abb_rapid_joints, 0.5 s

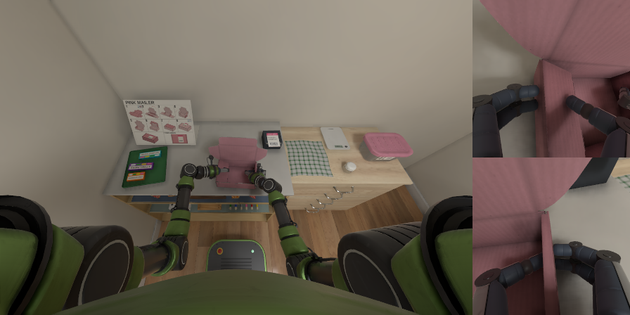R joints -9 -8 89 52 -39 56, 561 -118 884, 74 -7 -67, -9 -100 0, 5, tips 0 -12 127, 12 10 129, -12 10 129. L joints 2 0 85 66 -73 50, 564 94 912, 57 -34 -75, -22 -94 25, 36, tips 0 29 129, 12 -24 130, -12 -25 130. Torso joints 761. Base. Head 0 57. Camera 98 1 1753, 54 0 -84, 0 -100 0
T_ROB_R: MoveAbsJ [-8.5,-8.4,88.9,51.8,-38.5,55.8], vmax, fine, tool0;
T_ROB_R: g_MoveTo 4.8;
T_ROB_R: Set_thumb [0.0,-12.2,126.6];
T_ROB_R: Set_index [11.5,9.5,129.2];
T_ROB_R: Set_middle [-11.5,9.9,129.2];
T_ROB_L: MoveAbsJ [2.1,-0.3,85.5,65.8,-72.9,50.4], vmax, fine, tool0;
T_ROB_L: g_MoveTo 36.2;
T_ROB_L: Set_thumb [0.0,28.7,128.5];
T_ROB_L: Set_index [11.5,-24.4,130.2];
T_ROB_L: Set_middle [-11.5,-24.7,130.1];
Set_torso [760.9];
Set_base [0.0,0.0,0.0];
Set_head [0.1,57.3];

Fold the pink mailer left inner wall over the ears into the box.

T_ROB_R: MoveAbsJ [-8.2,-8.4,86.8,56.3,-37.1,49.7], vmax, fine, tool0;
T_ROB_R: g_MoveTo 0.5;
T_ROB_R: Set_thumb [0.0,-8.7,124.8];
T_ROB_R: Set_index [11.5,5.0,127.2];
T_ROB_R: Set_middle [-11.5,4.9,127.3];
T_ROB_L: MoveAbsJ [-3.8,-5.1,86.8,62.1,-51.9,42.1], vmax, fine, tool0;
T_ROB_L: g_MoveTo 29.3;
T_ROB_L: Set_thumb [0.0,25.6,127.7];
T_ROB_L: Set_index [11.5,-21.0,129.6];
T_ROB_L: Set_middle [-11.5,-21.1,129.7];
Set_base [-0.1,0.0,0.0];
Set_head [0.2,57.3];
